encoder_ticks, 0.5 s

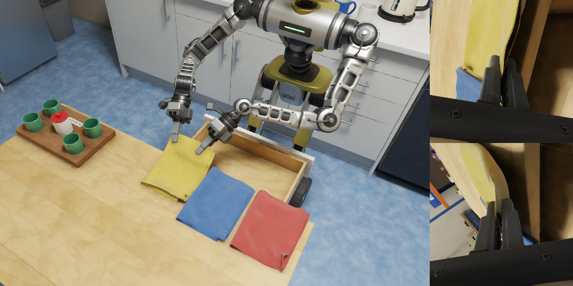R joints 22 39 -27 103 -141 46 110, 570 -204 861, 77 34 -53, -56 -1 -83, 4. L joints 45 2 -63 82 1 -59 -28, 570 -101 860, 78 -32 -54, -57 -1 -82, 5. Torso joints 379. Base. Camera 1186 333 1691, -59 -36 -72, -53 85 1
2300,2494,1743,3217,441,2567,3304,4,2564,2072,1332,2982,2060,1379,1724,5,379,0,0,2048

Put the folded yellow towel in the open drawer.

2481,2485,1726,3223,563,2886,3373,0,2670,2037,1422,2989,2296,1164,1641,0,379,0,0,2048
